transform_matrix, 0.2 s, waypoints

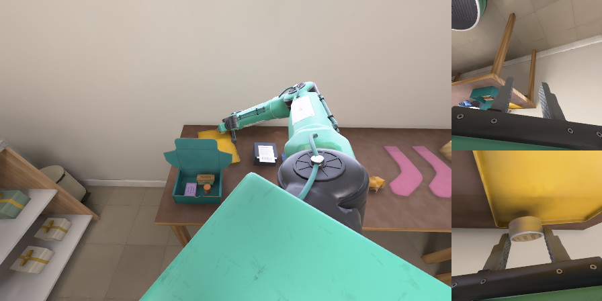R 637 -711 55, 66 -27 -70, 38 92 1, 52. L 679 326 229, 1 -57 -82, 100 1 0, 40. Base. Head -52 46. Camera 106 -65 739, 42 -54 -73, -79 -62 0
right matrix: -0.648 0.383 0.659 0.637 0.274 0.924 -0.268 -0.711 -0.711 0.007 -0.703 0.055; gripper: 0.052
left matrix: -0.011 1.000 0.010 0.679 0.821 0.014 -0.571 0.326 -0.571 0.002 -0.821 0.229; gripper: 0.040
base: 0.000 0.000 0.000
head: -0.905 0.808

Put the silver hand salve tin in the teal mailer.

right matrix: -0.647 0.383 0.659 0.630 0.273 0.924 -0.268 -0.709 -0.712 0.007 -0.702 0.083; gripper: 0.050
left matrix: -0.010 1.000 0.010 0.679 0.821 0.015 -0.571 0.326 -0.571 0.003 -0.821 0.229
